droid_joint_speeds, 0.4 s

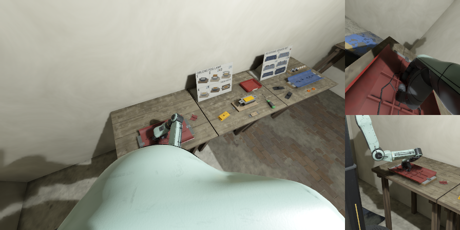R joints 24 8 83 42 -105 -106, 463 -25 32, 0 11 -99, 3 99 11, 6, tips 22 38 128, 24 75 131, 8 52 89, -14 49 79. Torso joints 822. Camera 97 -21 929, 52 -16 -84, -30 -96 0

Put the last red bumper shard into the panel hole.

[0.03, 0.02, 0.28, 0.08, -0.18, 0.26, 0.80, 0.000, -0.026, 0.004, -0.003, 0.026, 0.000, 0.000, 0.000, 0.000, 0.000, 0.000, 0.000, 0.000]
